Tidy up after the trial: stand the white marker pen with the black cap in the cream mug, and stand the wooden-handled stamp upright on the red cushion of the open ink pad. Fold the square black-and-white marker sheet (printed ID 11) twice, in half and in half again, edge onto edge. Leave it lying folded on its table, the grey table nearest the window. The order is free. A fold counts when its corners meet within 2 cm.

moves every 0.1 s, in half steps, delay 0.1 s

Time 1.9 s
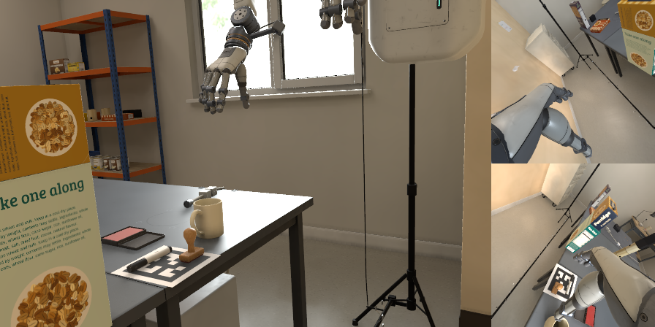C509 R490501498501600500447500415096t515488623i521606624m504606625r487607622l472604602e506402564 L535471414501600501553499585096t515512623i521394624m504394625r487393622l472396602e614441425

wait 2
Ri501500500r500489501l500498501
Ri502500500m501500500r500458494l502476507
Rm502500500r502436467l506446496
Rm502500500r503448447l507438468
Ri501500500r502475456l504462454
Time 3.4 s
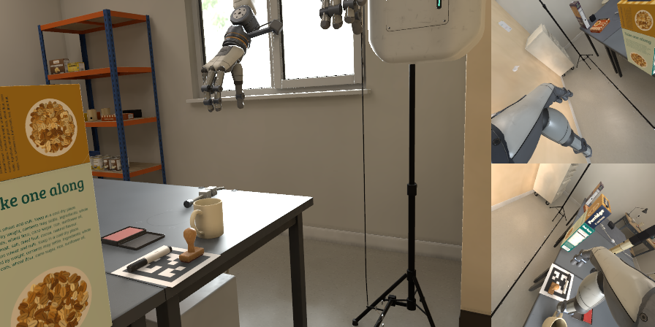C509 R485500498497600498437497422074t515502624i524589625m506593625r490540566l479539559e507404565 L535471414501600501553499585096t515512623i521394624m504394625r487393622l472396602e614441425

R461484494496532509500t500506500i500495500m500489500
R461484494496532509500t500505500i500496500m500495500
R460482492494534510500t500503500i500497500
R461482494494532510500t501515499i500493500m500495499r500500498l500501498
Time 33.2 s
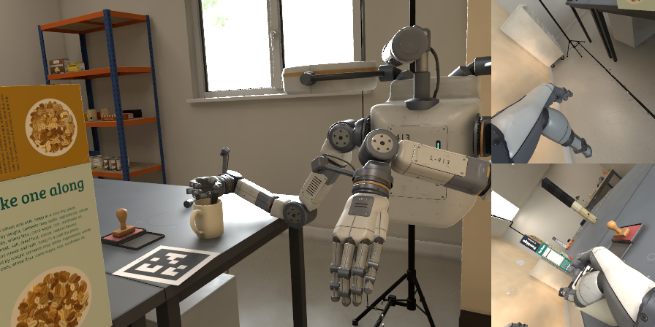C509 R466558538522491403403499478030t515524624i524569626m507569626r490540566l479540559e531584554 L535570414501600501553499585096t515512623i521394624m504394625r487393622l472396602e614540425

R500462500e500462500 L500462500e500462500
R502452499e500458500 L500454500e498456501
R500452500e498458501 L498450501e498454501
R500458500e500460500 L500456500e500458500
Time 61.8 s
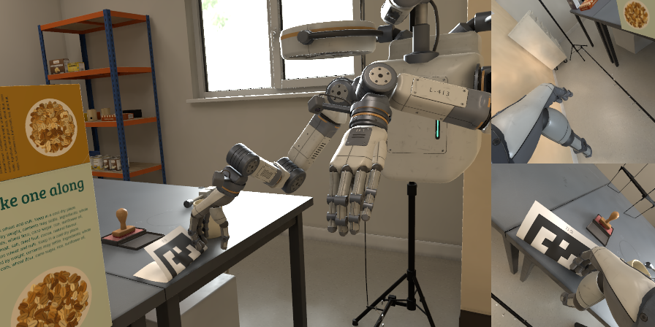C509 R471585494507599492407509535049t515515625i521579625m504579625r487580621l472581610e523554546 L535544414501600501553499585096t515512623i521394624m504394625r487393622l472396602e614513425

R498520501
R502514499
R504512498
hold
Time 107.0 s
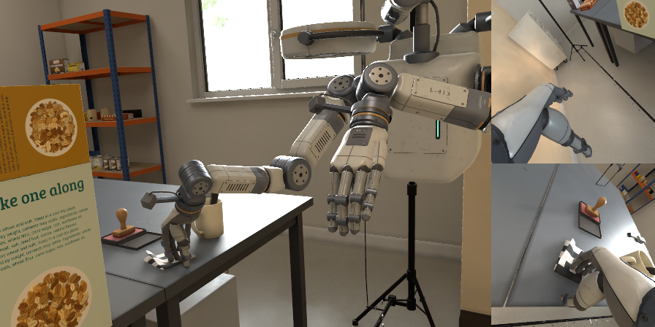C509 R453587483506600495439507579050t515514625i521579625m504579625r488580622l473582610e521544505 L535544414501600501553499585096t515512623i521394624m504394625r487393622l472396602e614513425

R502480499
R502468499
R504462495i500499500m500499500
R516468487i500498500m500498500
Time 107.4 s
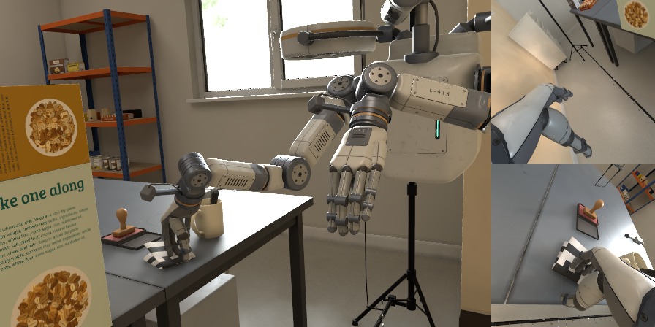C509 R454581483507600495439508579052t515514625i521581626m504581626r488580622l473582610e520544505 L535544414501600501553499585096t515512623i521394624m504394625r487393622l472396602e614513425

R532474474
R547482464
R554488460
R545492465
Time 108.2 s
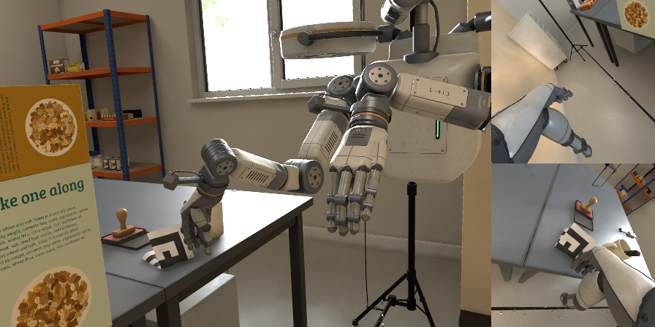C509 R467576472507600495439508579050t515514625i521580626m504580626r488580622l473582610e527546499 L535544414501600501553499585096t515512623i521394624m504394625r487393622l472396602e614513425

hold
R496500500
R478504505
R456510507
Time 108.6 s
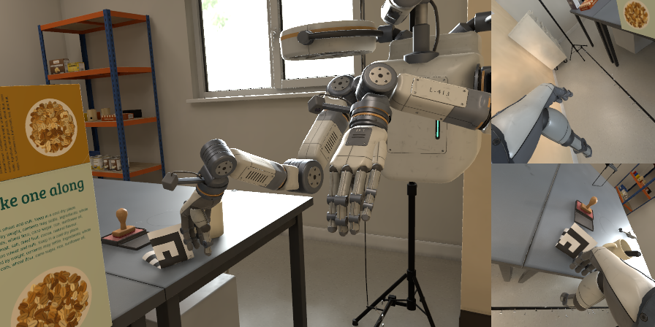C509 R465576473507600495439508579050t515514625i521580626m504580626r488580622l473582610e526545499 L535544414501600501553499585096t515512623i521394624m504394625r487393622l472396602e614513425

R439512509
R431514511501500502500
R442518510
R457524509
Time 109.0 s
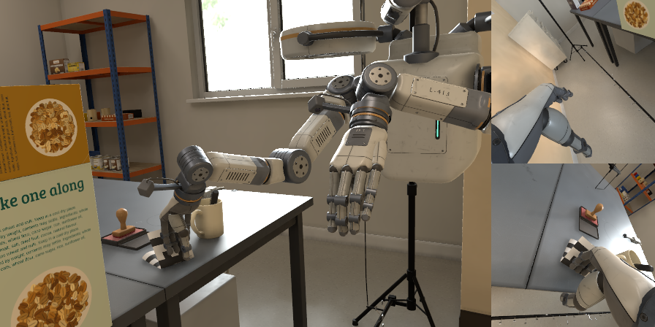C509 R452580475507600496439508579050t515514625i521580626m504580626r488580622l473582610e518536499 L535544414501600501553499585096t515512623i521394624m504394625r487393622l472396602e614513425

R475526509499498503500
R486528512
R491526514
R490522512
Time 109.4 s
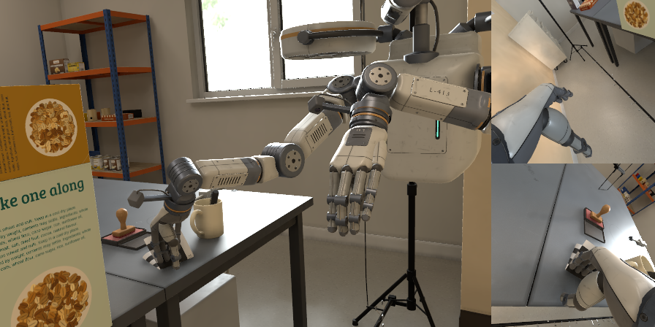C509 R448585477506600495438507578050t515514625i521580626m504580626r488580622l473582610e516535500 L535544414501600501553499585096t515512623i521394624m504394625r487393622l472396602e614513425

R495520507
R500518500
R504522498i500501500
R504524495
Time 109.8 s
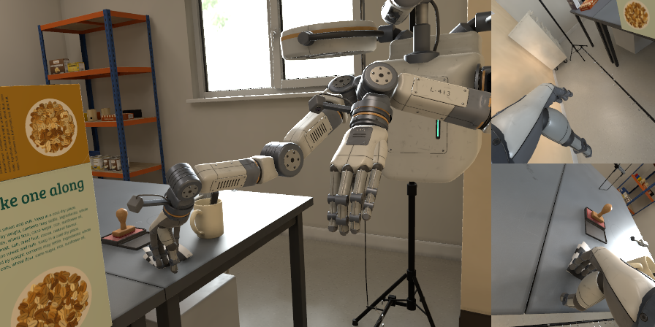C509 R447587478504600496438506579048t515514625i521578625m504578625r488580622l473582610e516535500 L536543415500600501553499585096t515512623i521394624m504394625r487393622l472396602e614513425

R506526495i500502500m500503501
hold
R507526496i501502500
Ri501502501m501503502
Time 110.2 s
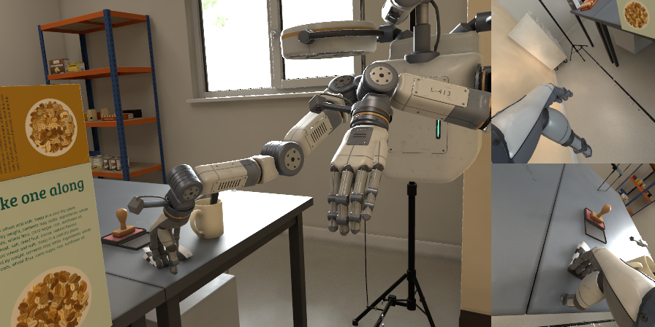C509 R447587478503600497438505579049t515514625i520578625m504578625r488580622l473582610e516534500 L536543415500600501553499585096t515512623i521394624m504394625r487393622l472396602e614513425

hold
Ri501503501m501504502
hold
R505524497
R504518500i502503501
R503508501m501504502
R504494498
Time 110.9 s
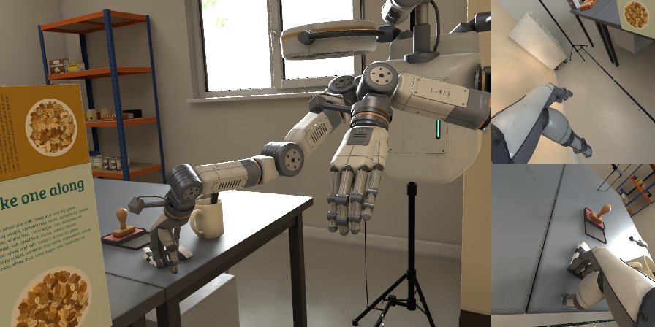C509 R447587478504600497438505579050t515514625i521579626m504579625r488580622l473582610e516535500 L536544414501600501553499585096t515512623i521394624m504394625r487393622l472396602e614513425

R508482494m500504501
R516474483
R522468473i499499500m500499500
R529468473i499498499m500497499
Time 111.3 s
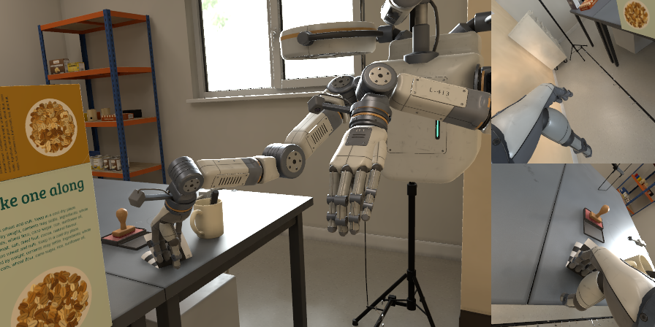C509 R450582474506600495438507578053t515514625i522581626m505583626r488580622l473582610e517535499 L535544414501600501553499585096t515512623i521394624m504394625r487393622l472396602e614513425

R536474483
R550486505
R562494524
R555498528e532552531
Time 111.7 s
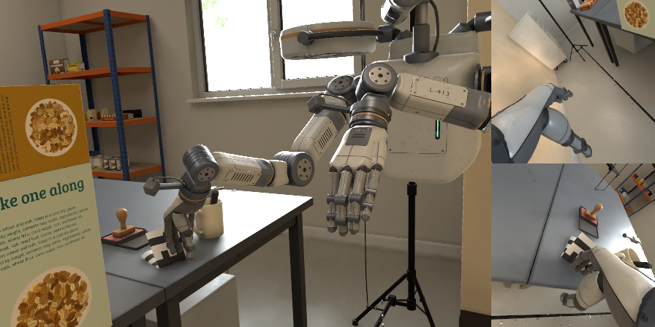C509 R461578475505600495438507578050t515514625i521579625m505580625r488580622l473582610e524544500 L535544414501600501553499585096t515512623i521394624m504394625r487393622l472396602e614513425

R540500520
R520502512
hold
R500500500
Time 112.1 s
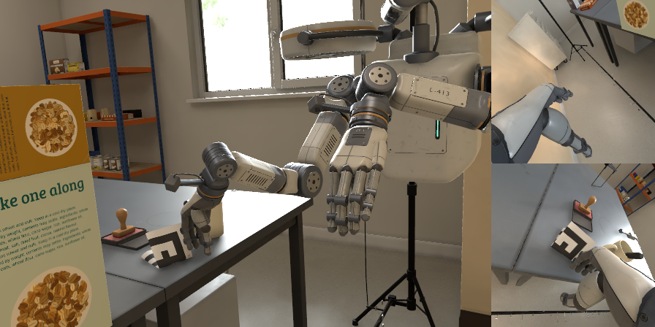C509 R466578478506600495438507578050t515514625i521579625m505580625r488580622l473582610e527549504 L535544414501600501553499585096t515512623i521394624m504394625r487393622l472396602e614513425

hold
R496500502
R485504515
R472508528
R469516532
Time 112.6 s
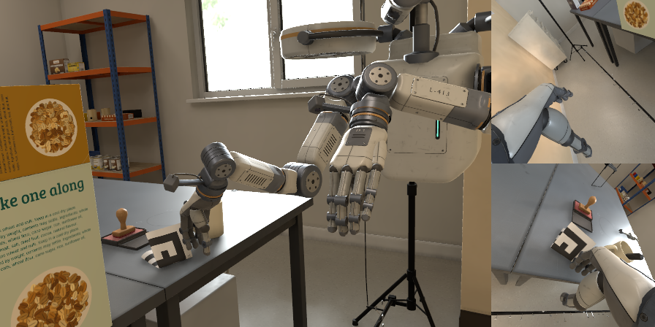C509 R464578480506600495438507578050t515514625i521579625m505580625r488580622l473582610e526549505 L535544414501600501553499585096t515512623i521394624m504394625r487393622l472396602e614513425

R474524527
R483528520
R490528515
R490524515
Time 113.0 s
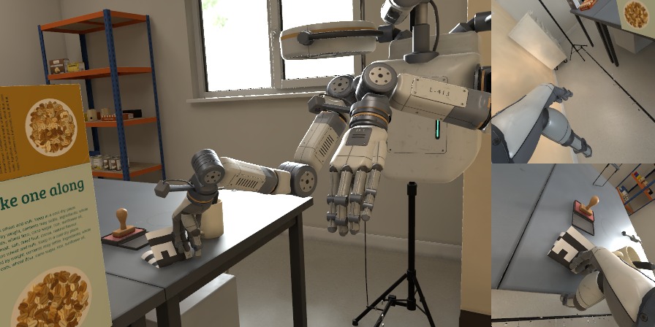C509 R459584485506600495438508578050t515514625i521579625m505580625r488580622l473582610e525550508 L535544414501600501553499585096t515512623i521394624m504394625r487393622l472396602e614513425

R491522514
R497520506
R502518499
R504520495
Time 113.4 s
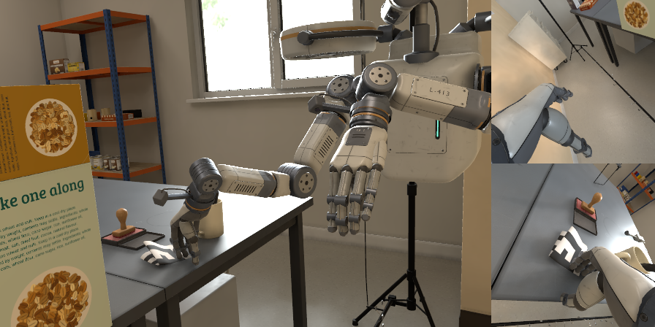C509 R457587487505600495438507578049t515514625i521578625m504579625r488580622l473582610e525550510 L535543414501600501553499585096t515512623i521394624m504394625r487393622l472396602e614513425

R504524495
R504524495i500502501m500501501
R506526495
Rm500501501
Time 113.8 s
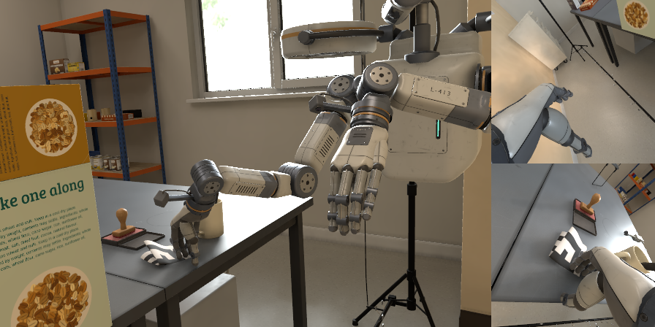C509 R457587487503600496439505579049t515514625i521578625m504579625r488580622l473582610e525550509 L536543415500600501553499585096t515512623i521394624m504394625r487393622l472396602e614513425

Ri500503502
hold
hold
Ri501504501m501501501
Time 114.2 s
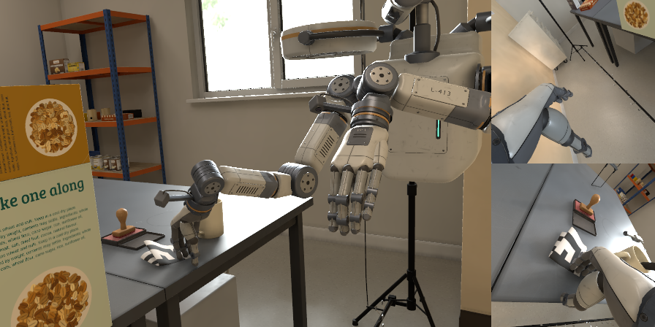C509 R457587487503600497439504579049t515514625i520578626m504579625r488580622l473582610e525550509 L536543415500600501553499585096t515512623i521394624m504394625r487393622l472396602e614513425

hold
Ri501505500
Ri501505500m501501501
hold
Ri502505501
Rm501501501
hold
hold
hold
Ri501505501
hold
hold
Ri501506500m500502501
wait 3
R503518501
R503508501m500501502
R505492497i501505501
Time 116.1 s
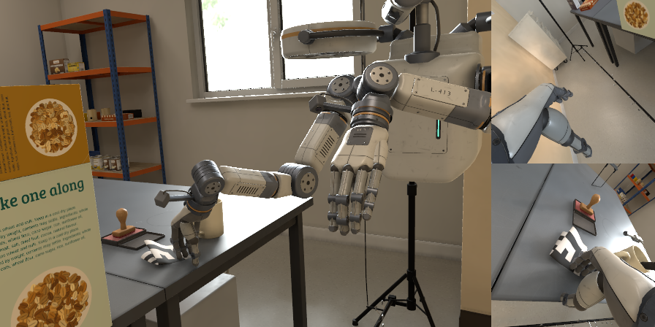C509 R458587487504600496438505579050t515514625i521580625m504580625r488580622l473582610e525550509 L536544414501600501553499585096t515512623i521394624m504394625r487393622l472396602e614513425

R510476488m499501501
R517464476i500499500m499499500
R525462466i499496500m500499499
R529470465i499495500
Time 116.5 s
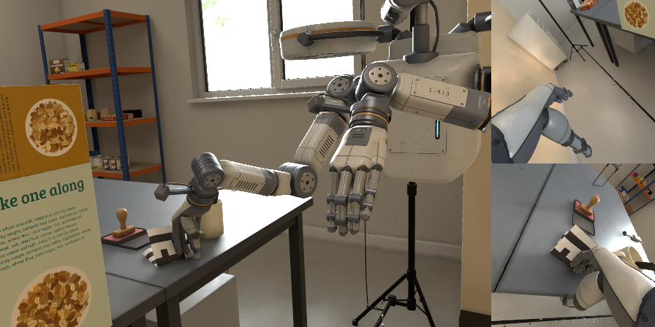C509 R461582483506600496438507578053t515514625i522583626m504580627r488580622l473582610e525549506 L535543414501600501553499585096t515512623i521394624m504394625r487393622l472396602e614513425

R528482472m500499499
R517490484
hold
hold
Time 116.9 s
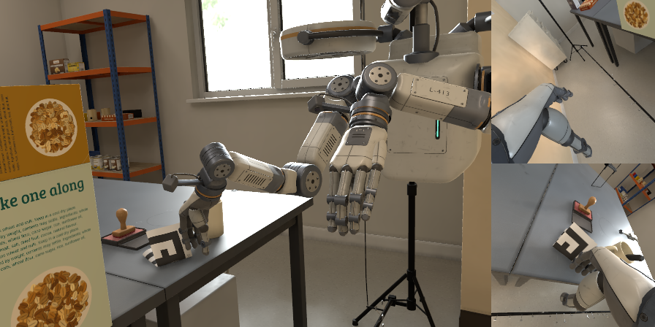C509 R465578478506600495438507578050t515514625i521579626m504579626r488580622l473582610e527549504 L535543414501600501553499585096t515512623i521394624m504394625r487393622l472396602e614513425

hold
R500500500
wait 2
R475496504499502498500
R450490508500504496500
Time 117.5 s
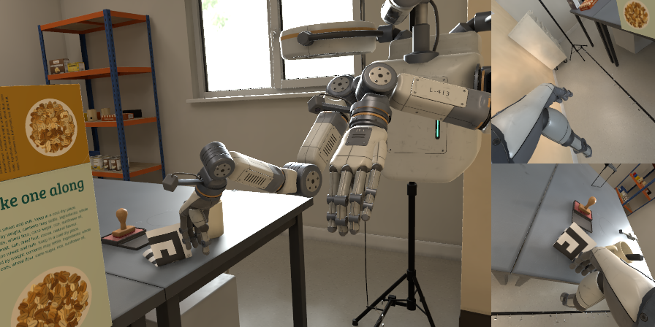C509 R465578478506600495438508578050t515514625i521579626m504579626r488580622l473582610e525547503 L535544414501600501553499585096t515512623i521394624m504394625r487393622l472396602e614513425

R431484511499504494500
R426482514499504494500
R436492525
R451506532
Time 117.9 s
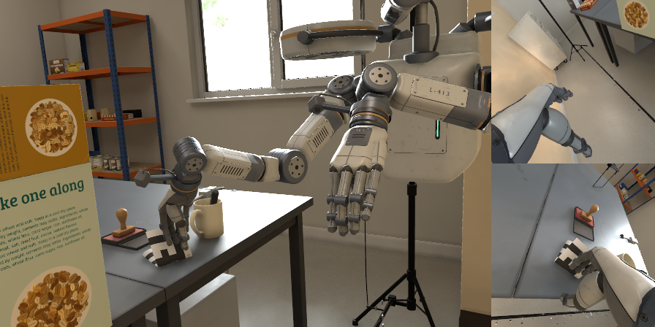C509 R450574481511599495441511580050t515514625i521579626m504579626r488580622l473582610e515535502 L535544414501600501553499585096t515512623i521394624m504394625r487393622l472396602e614513425

R466520534500500500500
R477528533
R483534527
R486538521
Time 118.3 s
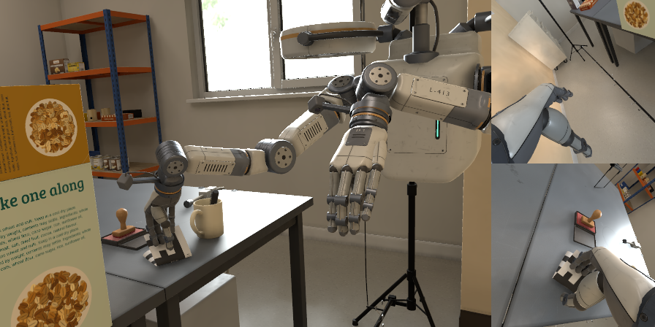C509 R443579488511599495441511580050t515514625i521579626m504579626r488580622l473582610e511534506 L535544414501600501553499585096t515512623i521394624m504394625r487393622l472396602e614513425

R490536515
R492534511
R497526504
R502518499
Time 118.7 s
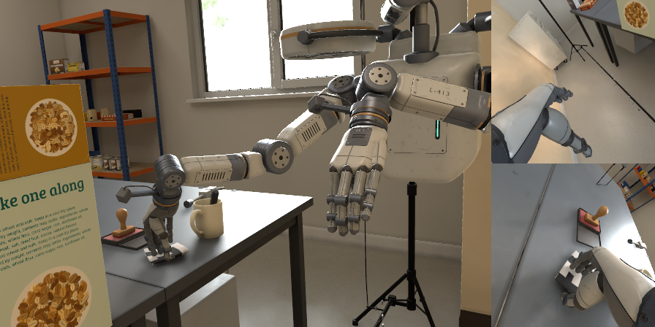C509 R441587491511599495441511580049t515514625i521579626m504579626r488580622l473582610e511533507 L535544414501600501553499585096t515512623i521394624m504394625r487393622l472396602e614513425

R504520495i500501500
R506524495
R506526495i501502500
R506528495i502503500
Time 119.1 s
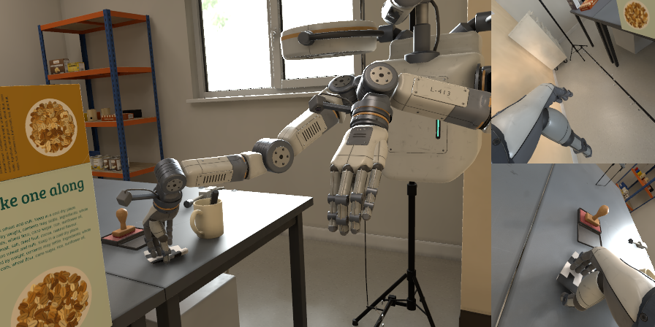C509 R440587491508600496442508581049t515514625i520578625m503579625r488580622l473582610e511533507 L536543415500600501553499585096t515512623i521394624m504394625r487393622l472396602e614513425

Rm501501500
R508526494
hold
Ri502504502
